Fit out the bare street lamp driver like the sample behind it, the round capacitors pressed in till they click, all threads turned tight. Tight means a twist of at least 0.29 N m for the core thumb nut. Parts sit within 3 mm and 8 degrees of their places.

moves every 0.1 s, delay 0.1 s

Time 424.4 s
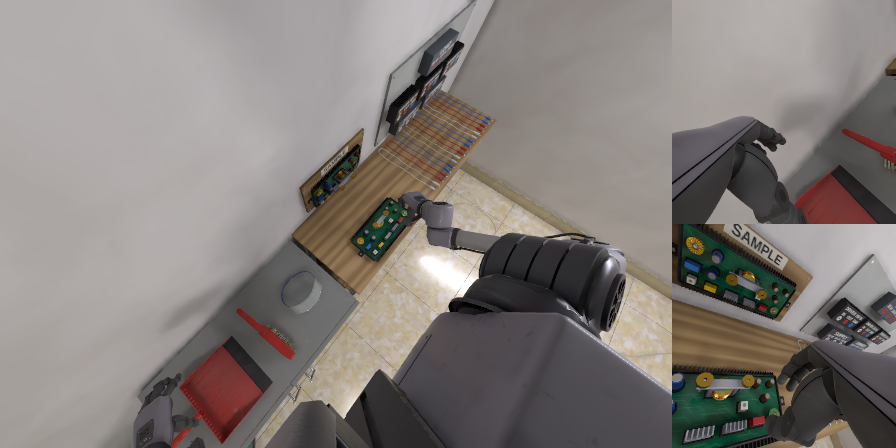C568 R570704344501600501470499595041t515519624i523575625m505574626r489540566l473537559e631613276 L404673198491600499563504422096t515512623i526395624m505394625r484394622l460398603e466620110

hold
R500501500
hold
hold
hold
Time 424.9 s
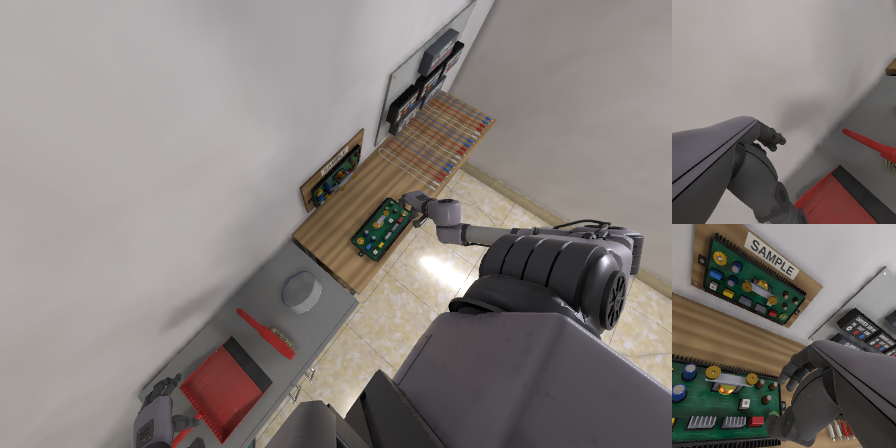C568 R571704344500600500461500592041t515519624i523575625m505574626r489540566l473537559e633609279 L404673198491600499563504422096t515512623i526395624m505394625r484394622l460398603e466620110

hold
hold
hold
hold
hold
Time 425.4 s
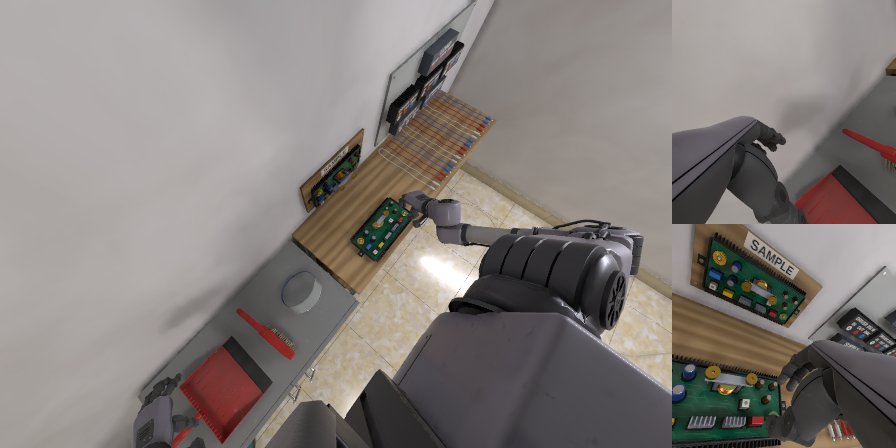C568 R571704344500600500461500592041t515519624i523575625m505574626r489540566l473537559e633609279 L404673198491600499563504422096t515512623i526395624m505394625r484394622l460398603e467620110

done
